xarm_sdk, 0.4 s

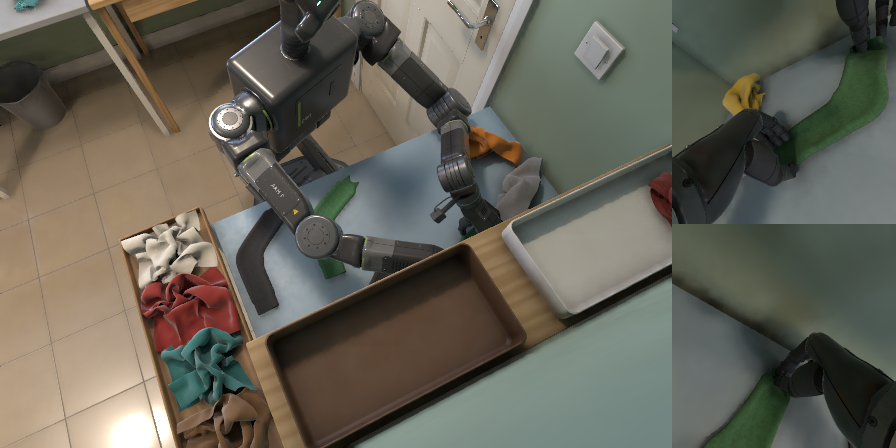R 737 -148 16, -1 1 -100, 88 -47 -1, 0, tips 15 38 125, 20 52 126, 8 50 127, -12 47 122, -28 49 109. L 612 51 16, 3 0 -100, -99 -11 -3, 36, tips 15 -21 125, 21 -72 126, 4 -72 125, -12 -73 122, -27 -75 109. Base. Camera 651 -465 1043, -29 27 -92, 72 69 -3
right.set_servo_cartesian([737.4, -147.8, 16.4, -179.2, -0.1, 62.1])
right.set_gripper_position(0)
right.move_thumb(15.2, 38.2, 125.4)
right.move_index(19.5, 51.6, 125.9)
right.move_middle(8.1, 49.7, 126.8)
right.move_ring(-12.3, 47.2, 122.0)
right.move_little(-27.8, 48.9, 109.5)
left.set_servo_cartesian([612.4, 51.4, 16.4, -178.1, -0.2, -83.7])
left.set_gripper_position(320)
left.move_thumb(15.1, -21.1, 124.8)
left.move_index(21.2, -72.0, 125.5)
left.move_middle(4.3, -72.4, 125.2)
left.move_ring(-12.3, -73.1, 121.8)
left.move_little(-27.3, -74.8, 109.3)
base.move(0.0, 0.0, 0.0)

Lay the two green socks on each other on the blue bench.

right.set_servo_cartesian([736.7, -148.1, 13.1, -179.1, 0.0, 62.1])
right.move_thumb(19.0, 71.9, 109.6)
right.move_index(19.6, 33.8, 117.8)
right.move_middle(5.4, 38.2, 120.8)
right.move_ring(-12.3, 47.1, 122.0)
right.move_little(-27.7, 48.9, 109.5)
left.set_servo_cartesian([612.0, 51.4, 14.4, -178.1, -0.2, -83.8])
left.set_gripper_position(226)
left.move_thumb(15.0, -27.4, 124.7)
left.move_index(21.2, -66.0, 125.5)
left.move_middle(4.3, -67.4, 125.1)
left.move_ring(-12.3, -68.0, 121.8)
left.move_little(-27.3, -70.8, 109.3)
